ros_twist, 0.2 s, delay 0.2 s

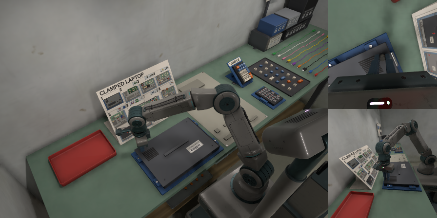R 449 356 61, 0 1 -100, 96 -29 0, 15. Base. Camera -131 597 986, 58 -37 -73, -56 -83 -2

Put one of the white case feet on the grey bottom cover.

twist: {linear: {x: 0.000, y: 0.000, z: -0.020}, angular: {x: 0.00, y: 0.00, z: 0.00}}
gripper: {position: 0.000}
cmd_vel: {linear: {x: 0.000, y: 0.000}, angular: {z: 0.00}}
